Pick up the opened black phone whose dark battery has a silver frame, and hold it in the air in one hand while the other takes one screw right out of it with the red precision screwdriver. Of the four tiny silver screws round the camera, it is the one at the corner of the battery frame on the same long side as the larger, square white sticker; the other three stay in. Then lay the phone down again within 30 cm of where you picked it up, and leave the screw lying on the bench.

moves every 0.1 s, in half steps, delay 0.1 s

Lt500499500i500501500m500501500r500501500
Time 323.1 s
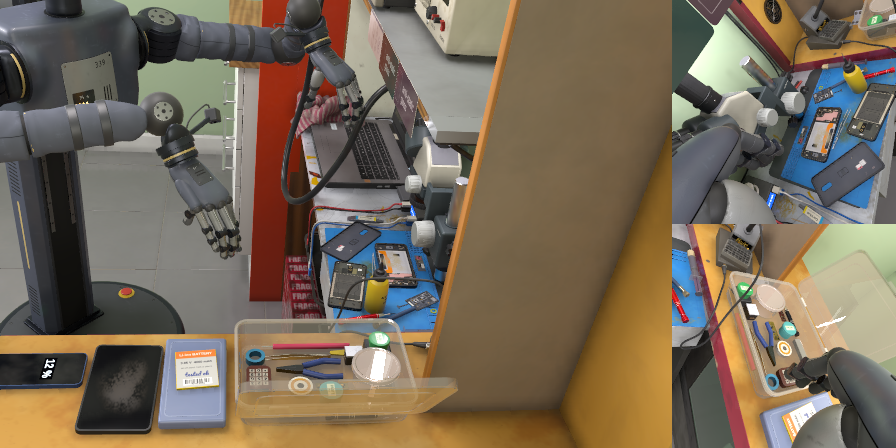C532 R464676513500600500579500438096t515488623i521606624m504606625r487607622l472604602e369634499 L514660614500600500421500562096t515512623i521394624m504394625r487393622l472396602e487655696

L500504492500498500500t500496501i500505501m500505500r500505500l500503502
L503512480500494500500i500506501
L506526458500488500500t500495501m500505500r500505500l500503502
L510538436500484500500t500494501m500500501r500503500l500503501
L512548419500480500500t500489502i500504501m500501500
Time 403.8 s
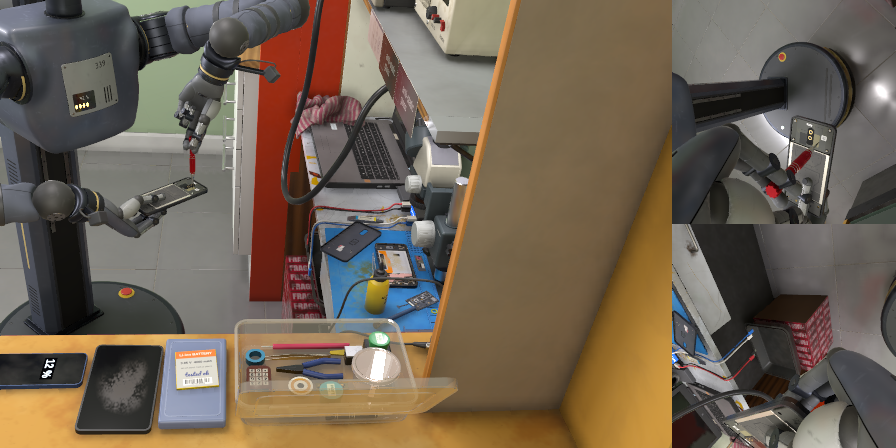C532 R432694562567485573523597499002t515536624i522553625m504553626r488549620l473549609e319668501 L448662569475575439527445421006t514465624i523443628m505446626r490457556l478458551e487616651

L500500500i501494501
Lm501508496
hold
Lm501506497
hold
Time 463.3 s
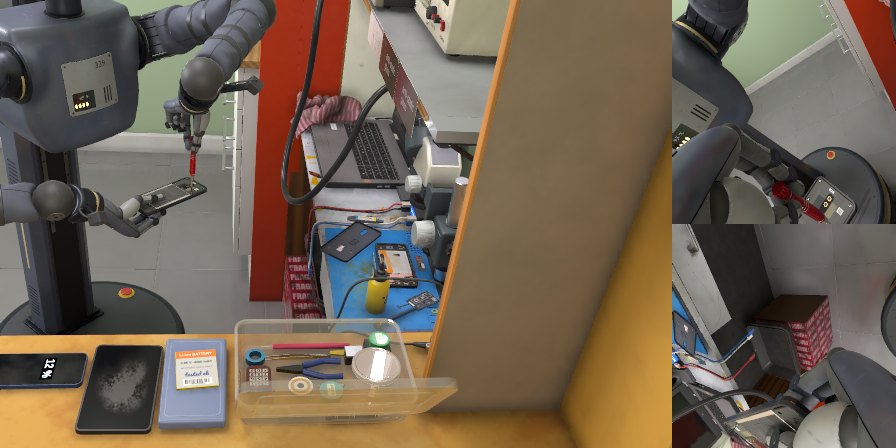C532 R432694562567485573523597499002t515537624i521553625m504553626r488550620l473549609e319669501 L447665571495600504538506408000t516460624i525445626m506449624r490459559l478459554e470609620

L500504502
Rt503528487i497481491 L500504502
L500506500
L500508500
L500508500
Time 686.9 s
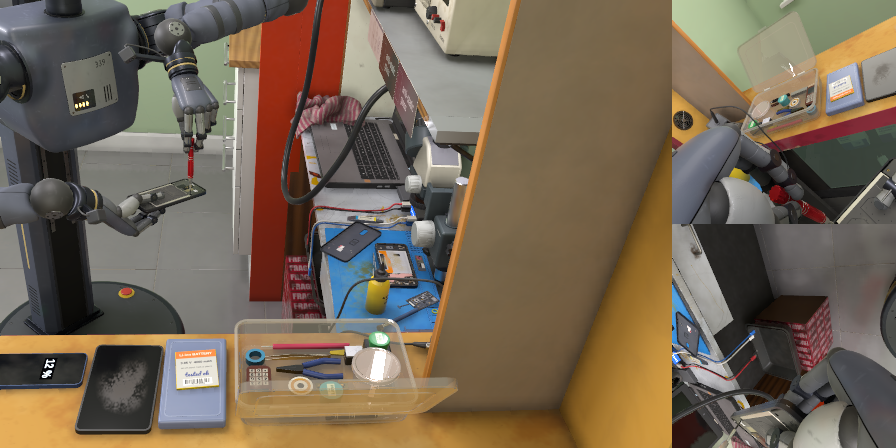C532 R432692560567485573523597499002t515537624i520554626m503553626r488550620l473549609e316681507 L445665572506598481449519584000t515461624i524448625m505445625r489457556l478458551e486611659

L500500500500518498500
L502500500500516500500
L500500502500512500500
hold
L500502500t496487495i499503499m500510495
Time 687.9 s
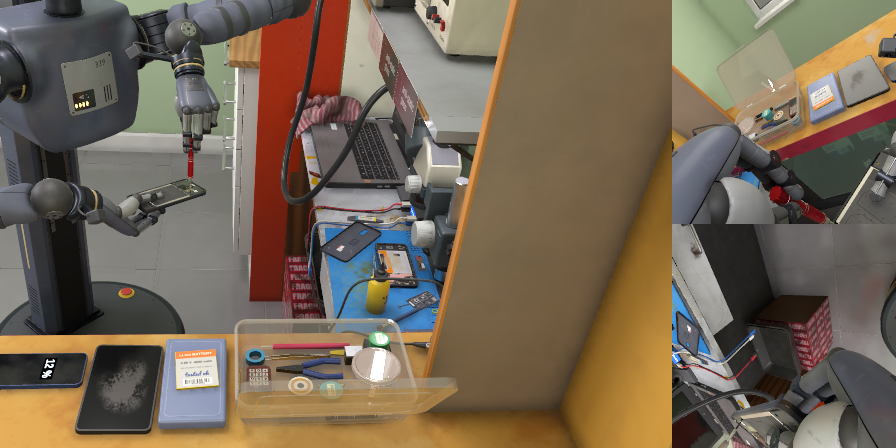C532 R432692560567485573523597499002t515537624i520554626m503553626r488550620l473549609e316681507 L445665572504598481462519590000t514461624i523448625m507444625r489457556l478458551e488614664

L498486500t497491497i500500501m499508496
L500486500t497492497i500501500
L502488500m500509496
L502492500t498492497
L501494502
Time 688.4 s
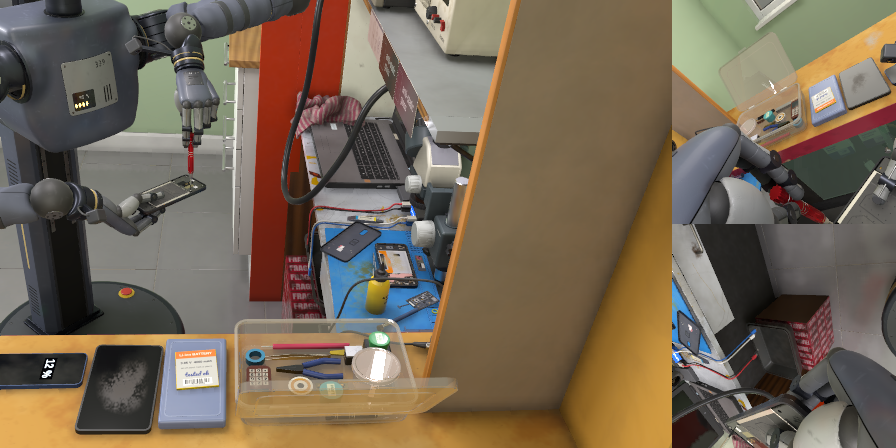C532 R432692560567485573523597499002t515537624i520554626m503553626r488550620l473549609e316681507 L445662572504598481462519590000t513461624i524448625m506444625r489457556l478458551e487612665

hold
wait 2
L500502500
Le498494501
Re501492496 L500500502
hold
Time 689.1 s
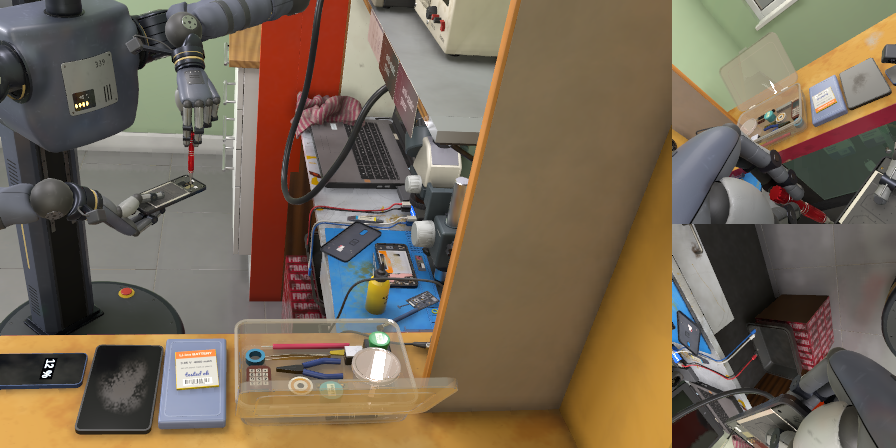C532 R432692560567485573523597499002t515537624i520554626m503553626r488550620l473549609e316681507 L446662572504598481461519590000t513461624i524448625m506444625r489457556l478458551e487612665

hold
Lt500491497i499500500
L502502500
L501504502
L500504502
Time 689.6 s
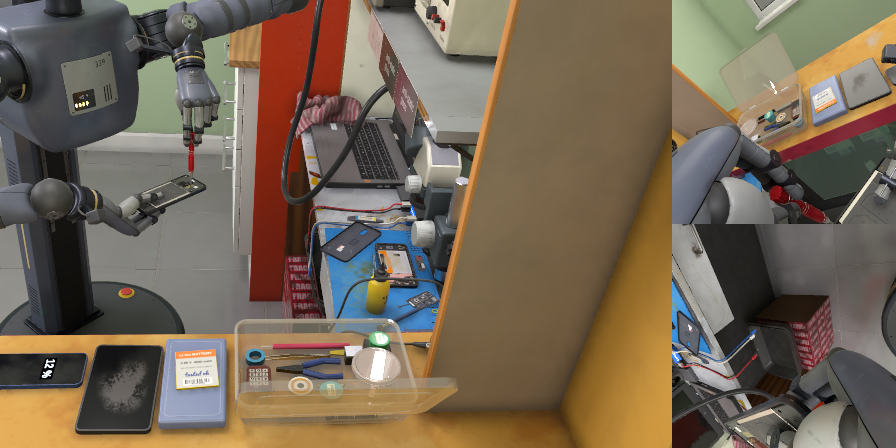C532 R432692560567485573523597499002t515537624i520554626m503553626r488550620l473549609e316680506 L446662572504598481462519590000t514461624i524448625m506444625r489457556l478458551e487612666

hold
hold
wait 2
L498500500
Rt502527487r500496498
hold
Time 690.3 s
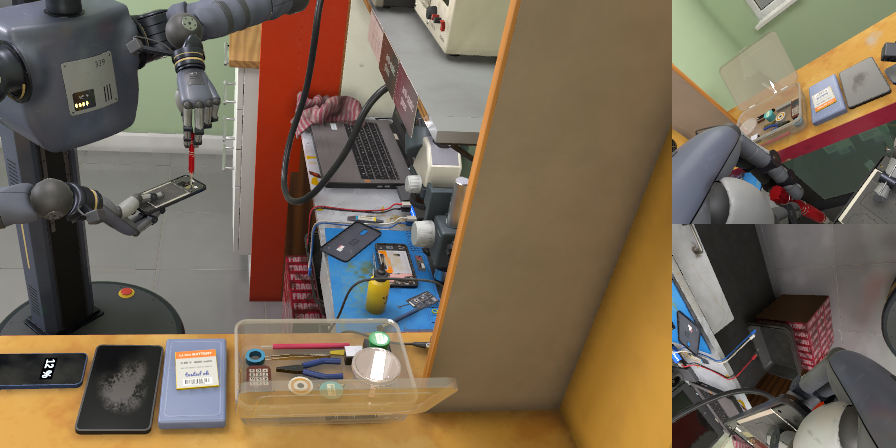C532 R432692560567485573523597499002t515537624i520554626m503553626r488550620l473549609e316680506 L446662572504598481462519590000t514461624i523447625m506444625r489457556l478458551e487612666

hold
hold
L498500500
hold
L500502500
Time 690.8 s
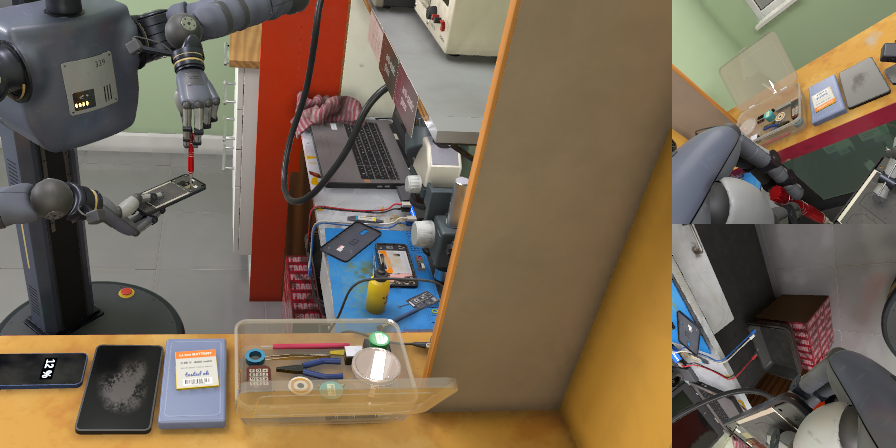C532 R432692560567485573523597499001t515537624i520554626m503553626r488550620l473549609e316680506 L445662572504598481462519590000t514461624i523447625m506444625r489457556l478458551e487612665

hold
L500502502
hold
L500502500
L500504500
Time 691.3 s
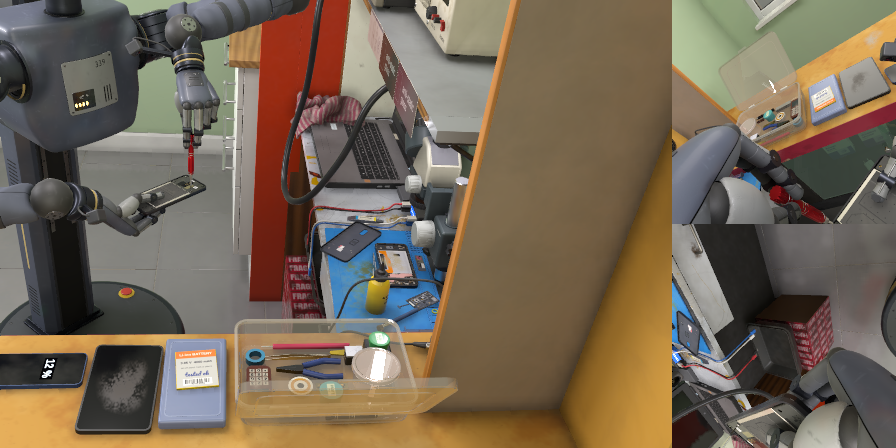C532 R432692560567485573523597499001t515537624i520554626m503553626r488550620l473549609e316680506 L445663572504598481462519590000t514461624i523447625m506444625r489457556l478458551e487612665

L500506500
L500506502
L500506502t501492497m500510495
hold
L498504500
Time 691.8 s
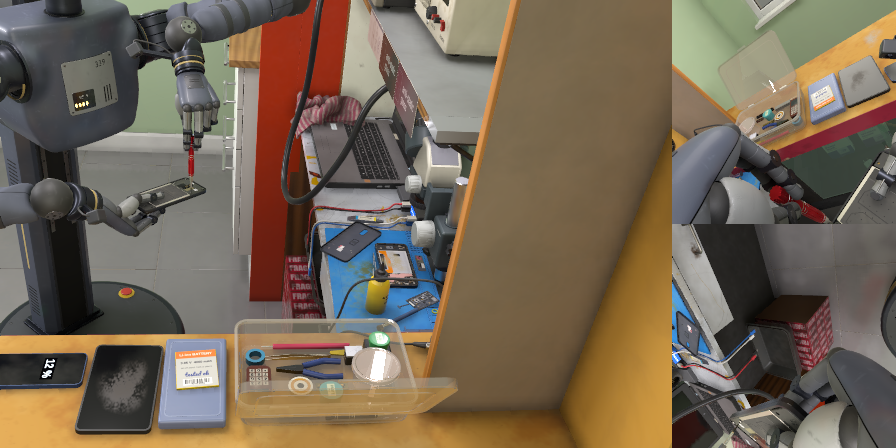C532 R432692560567485573523597499002t515537624i520554626m503553625r488550620l473549609e316680506 L446664572504598481462519590001t514461624i523447625m507444625r489457556l478458551e487613665

hold
L500502500
Lt499489497i500503499
Lt499488496i499504499
Lt500485495i499505498m498510495
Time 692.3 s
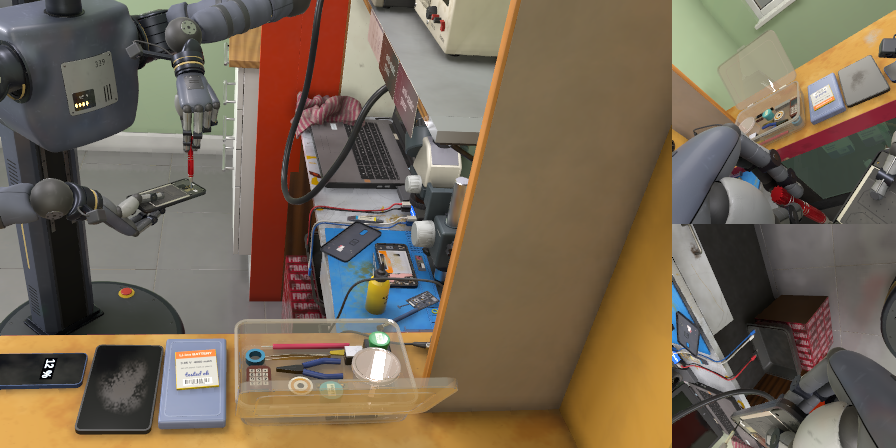C532 R432692560567485573523597499002t515537624i520554626m503553625r488550620l473549609e316680506 L445664572504598481462519590002t515462624i524446626m507445625r489457556l478458551e488613665

L500500500500496500500
L498500500500490500500
L498500500500484502500t500487495i498506497
L498500500500480502500
L500500500500478502500t501493498m501500501
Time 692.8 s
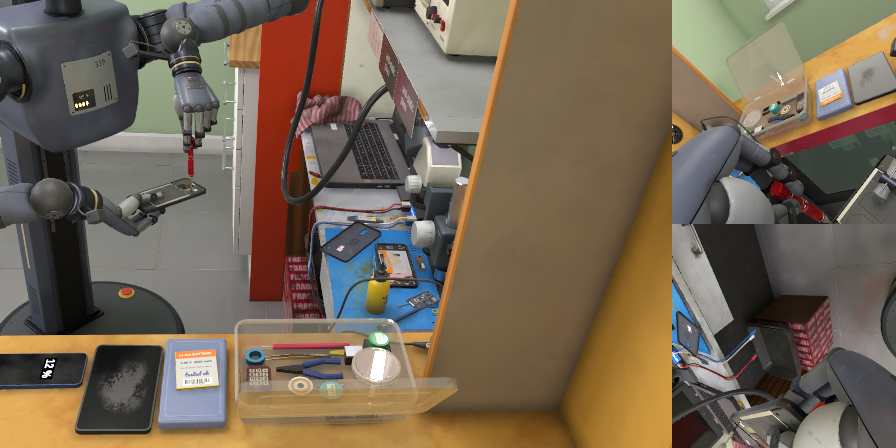C532 R432692560567485573523597499002t515537624i520554626m503553625r488550620l473549609e316680506 L445664572505598481453519586000t515458623i525444626m505451622r489457556l478458551e487612662

L500500500500476502500i498508498
L500500500500476502500
L498502500500476502500
L498502500500478502500
L498500500500478500500e485480469
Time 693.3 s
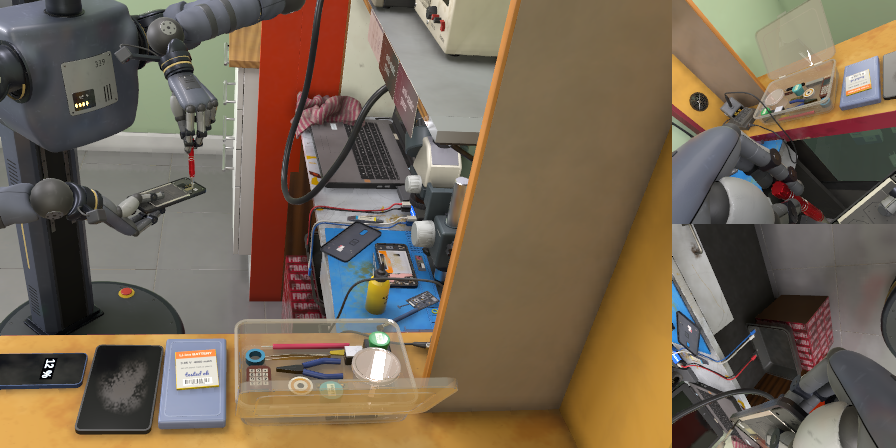C532 R432692560567485573523597499002t515537624i520554626m503553625r488550620l473549609e316680506 L445665572507598482435518574000t515459623i525444626m506450623r489457556l478458551e485609655

L500500500500476500500
L500500500500478502500
L498500500500482502500t501492497i497509497m500501500
L500500500500486502500
L500500500
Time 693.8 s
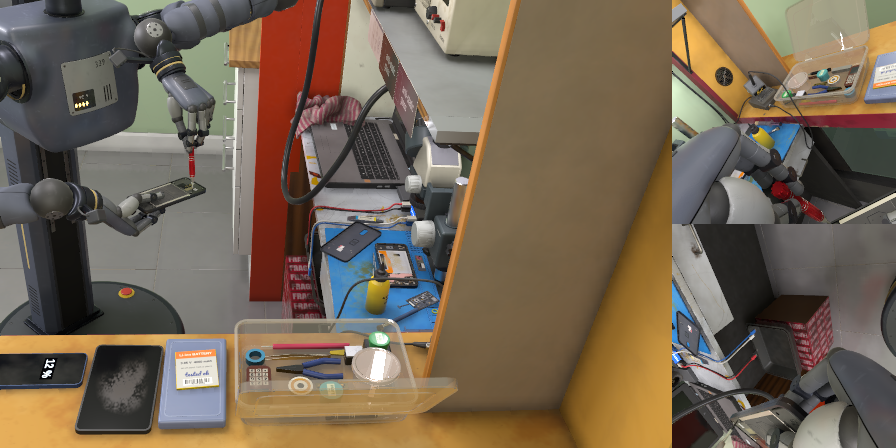C532 R432692560567485573523597499002t515537624i520554626m503553625r488550620l473549609e316680506 L445664572509598483422518560000t515459623i525444626m506450623r489457556l478458551e482605648

hold
hold
L500496500
L500494500
L500492500
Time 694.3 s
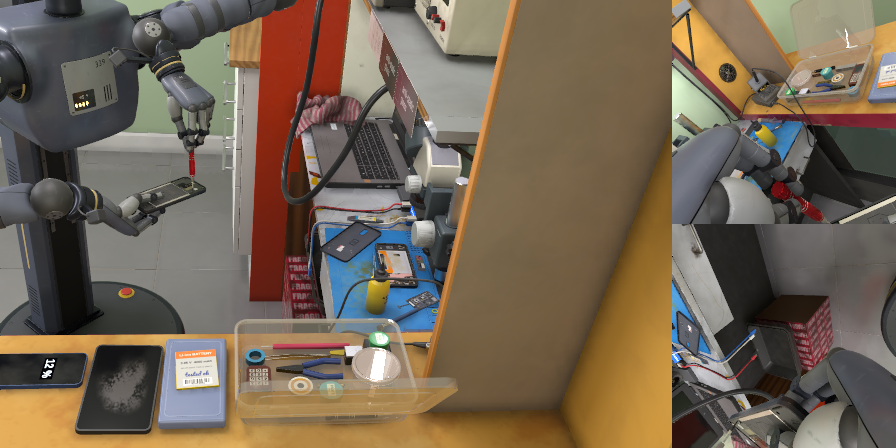C532 R432692560567485573523597499002t515537624i520554626m503553625r488550620l473549609e316680506 L445664572509598483421518559000t515459623i524444627m506450623r489457556l478458551e481605647

L500492502
L500492502
L500494500500502500500
L500496500502512499500
L502498500502522499500
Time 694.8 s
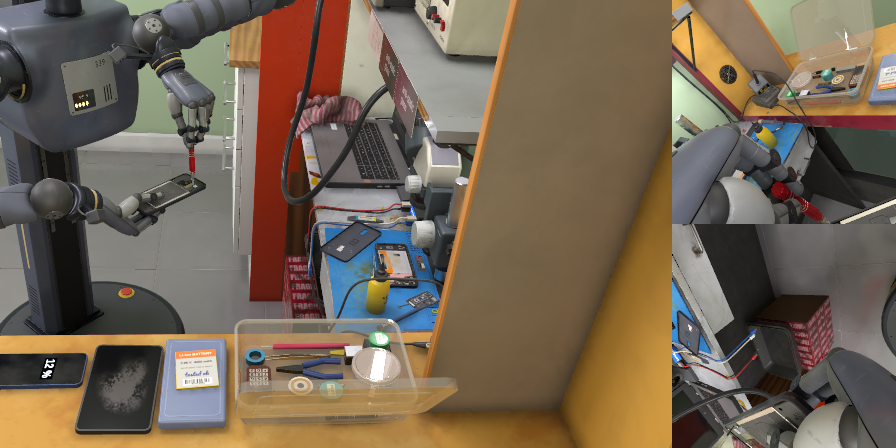C532 R432692560567485573523597499001t515537624i520554626m503553625r488550620l473549609e316680506 L445662572509598483422517560000t515459623i524444627m506450623r489457556l478458551e481604648

L502500500500528500500
L501500502500530500500e513516538
L501500502500530498500
L500500500500530498500
L500500500502528499500
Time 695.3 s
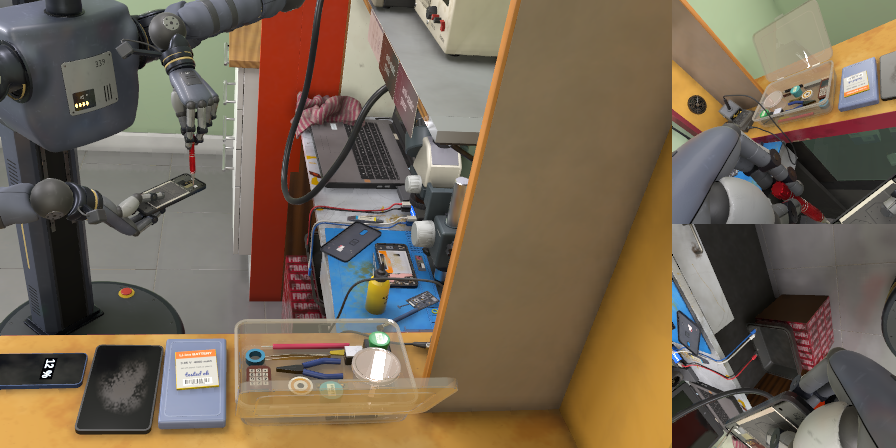C532 R432692560567485573523597499001t515537624i520554626m503553625r488550620l473549609e316680506 L446662572506598482441517579000t515459623i524444627m506450623r489457556l478458551e485608656

L502500500502526500500
L502498500500516500500
hold
hold
hold
